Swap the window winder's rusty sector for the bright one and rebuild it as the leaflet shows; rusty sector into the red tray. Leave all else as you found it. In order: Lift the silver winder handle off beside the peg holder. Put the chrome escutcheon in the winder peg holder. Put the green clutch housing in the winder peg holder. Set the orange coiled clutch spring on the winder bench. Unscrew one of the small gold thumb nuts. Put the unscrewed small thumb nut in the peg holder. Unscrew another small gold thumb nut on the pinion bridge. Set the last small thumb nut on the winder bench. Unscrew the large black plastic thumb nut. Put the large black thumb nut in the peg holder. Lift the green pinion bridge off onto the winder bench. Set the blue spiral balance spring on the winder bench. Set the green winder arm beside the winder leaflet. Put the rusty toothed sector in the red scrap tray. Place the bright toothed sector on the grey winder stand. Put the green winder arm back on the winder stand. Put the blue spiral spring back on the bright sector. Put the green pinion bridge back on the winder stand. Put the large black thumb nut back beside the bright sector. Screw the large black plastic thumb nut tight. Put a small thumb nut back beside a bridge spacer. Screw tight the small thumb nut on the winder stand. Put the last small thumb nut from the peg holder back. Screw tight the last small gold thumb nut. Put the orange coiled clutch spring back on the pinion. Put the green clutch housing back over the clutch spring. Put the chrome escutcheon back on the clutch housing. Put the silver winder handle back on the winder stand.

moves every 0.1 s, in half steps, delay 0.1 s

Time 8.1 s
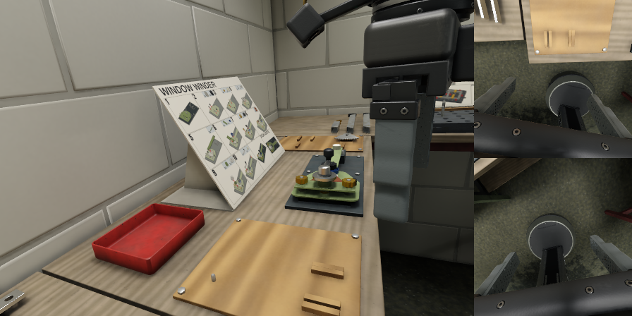C517 R626507366500600500564500577110e665425412 L535526304500600500564500577110e537441245

hold
R500494500 L500494500
R500480500e500482500 L500480500e500482500
R500466500e500466500 L500466500e500464500
R500460500e498458502 L502460500e500458502
R502470498e498468502 L502470498e498468502
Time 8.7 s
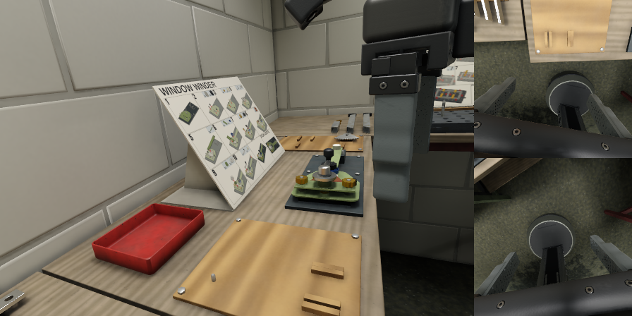C517 R626502366500600500564500577110e665422412 L534521304500600500564500577110e537438245

L500484500
R500498500
hold
L500500500
hold
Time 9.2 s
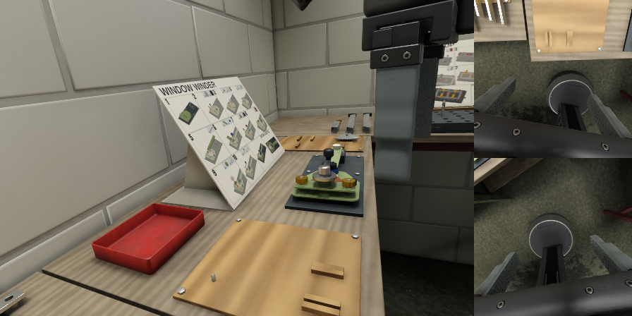C517 R626500366500600500564500577110e665418412 L534518304500600500564500577110e537434245

hold
hold
hold
hold
B507500501
B518500502
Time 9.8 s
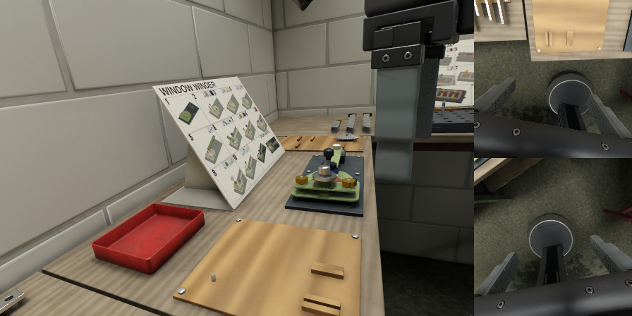C517 R626499365500600500564500577110e665418412 L535518304500600500564500577110e537434245

R497500503 B532500504
B543500506
B553500508
B560501508
B563501509
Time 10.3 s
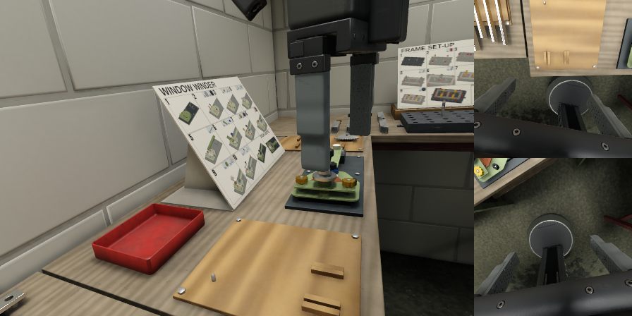C517 R611499376500600500563500578110e649418424 L521518313500600500563500578110e524434254

L502498498 B565501508
B563500507
B559500506
B551500507
B541500507
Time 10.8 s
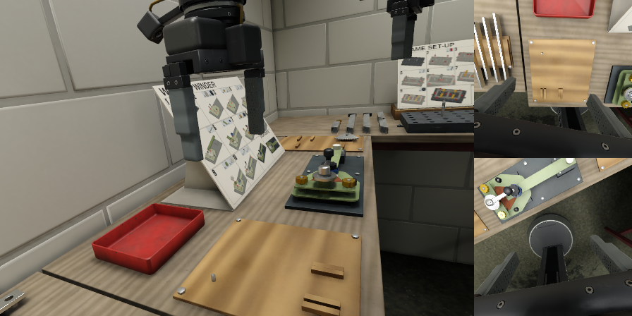C517 R582499395500600500561500579110e620418444 L494518330500600500561500580110e499434271

B529500505
B517500502
hold
hold
hold
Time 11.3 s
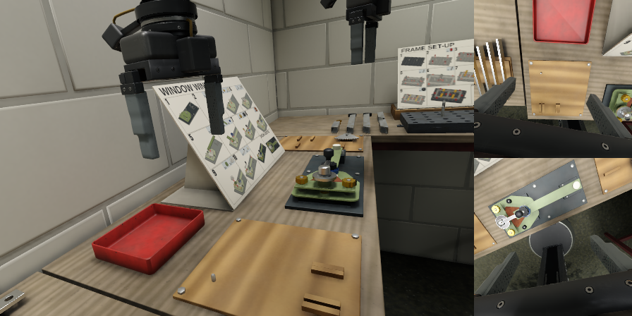C517 R570500403500600500560500580110e607418452 L482519336500600500559500580110e489434277

hold
hold
hold
hold
hold
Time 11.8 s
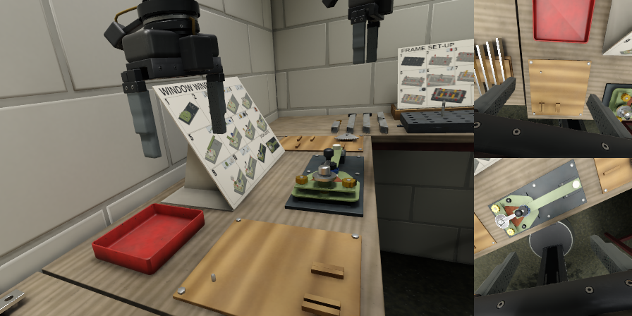C517 R571499402500600500560500580110e607418451 L483518336500600500559500580110e489434277

R506506518500512500500e515496507 L518502510500512500460e503488513
R508516539500526500500e532492513 L537510527500524500460e508480530
R511530568500544500500e548492523 L559516546500540500460e507482551
R515538587500556500500e551510536 L579518559500550500460e505490567
R518540600500564500500e552530551 L590522565500558500460e506496581
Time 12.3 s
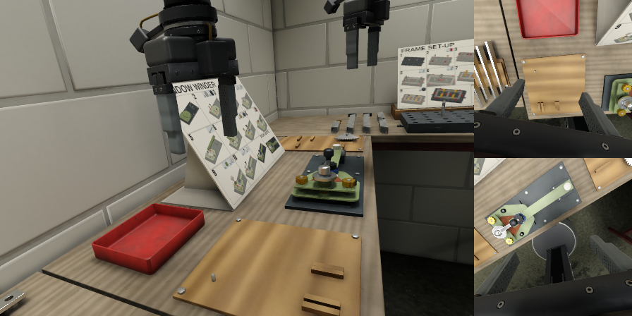C517 R572503409500600500573500569110e612416454 L489520340500600500571500570077e490431283

R518542602500566500500e553544555 L593524568500562500463e507508590
R518544604502568500500e553534545 L593524568500564500500
R518544602502568500500e552524534 L592524566500562500500
R518542600502568500500e550528534 L594524566500562498500
R518542600502566500500e545538535 L596524567500562498500
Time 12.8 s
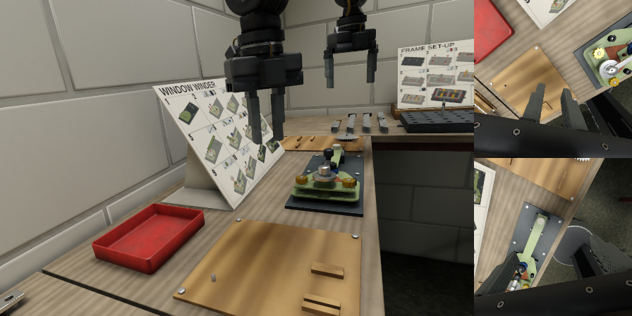C517 R576514436500600500599500516110e626424466 L513526358499600500597501523026e493431306

R517542598502564500500e542542532 L593522568500562500500
R514538591500558500500e535538526 L589524567500560500500
R511530570500546500500e527528518 L583526562500554498500
R508518545502530500500 L571528551502546498500
R504508519502514500500 L543530528502528500500
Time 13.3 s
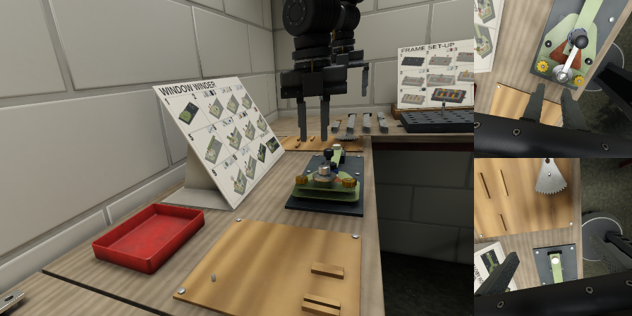C517 R580524460500600499593499464110e636434474 L536533376500600499595500470026e503434332

L515528507
L500518500500502500500
R498498498502500500500 L498508498500500498500
hold
R500500500500500500500
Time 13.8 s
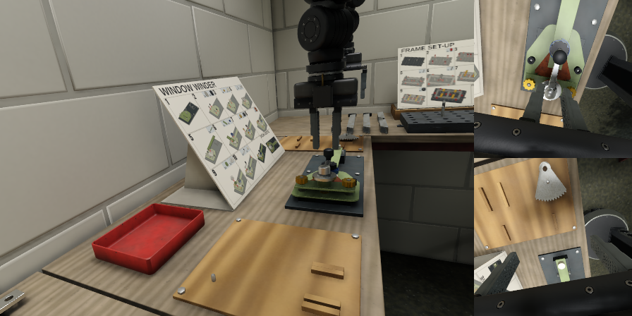C517 R580525462500600500591500458110e637435474 L541538379500600500591500457026e507438339

L500498500
hold
hold
L500512500
L500526502
